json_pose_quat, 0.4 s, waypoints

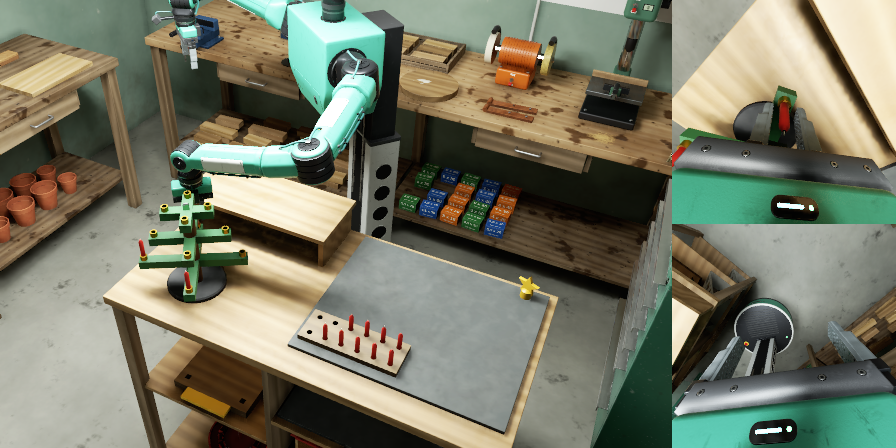R 462 -280 368, 0 0 -100, 0 -100 0, 110. L 615 292 141, 0 0 -100, -98 17 0, 28. Base. Camera 881 1820 1319, -33 -71 -62, -91 41 2
{"right": {"position": [0.462, -0.280, 0.368], "rotation": [0.000, -1.000, 0.000, 0.001], "gripper": 0.110}, "left": {"position": [0.615, 0.292, 0.141], "rotation": [0.001, 0.643, -0.766, 0.001], "gripper": 0.028}, "base": [0.000, 0.000, 0.000]}

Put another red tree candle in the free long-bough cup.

{"left": {"position": [0.614, 0.294, 0.285]}}
